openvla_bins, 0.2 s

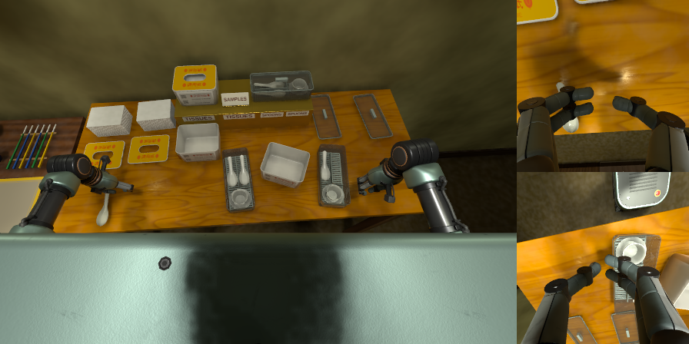R 361 57 731, 0 42 91, -100 -8 3, 5, tips 0 -11 145, 12 11 147, -12 11 147. L -498 65 809, -1 33 94, 100 7 -2, 23, tips 0 21 129, 12 -19 130, -12 -20 130. Base. Head 0 65. Camera 834, 0 -42 -91

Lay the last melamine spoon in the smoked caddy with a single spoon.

128 128 128 128 128 128 10 128 128 128 128 128 128 128 128 128 92 136 136 132 124 118 48 128 128 128 128 128 128 128 128 128 128 128 128 128 128
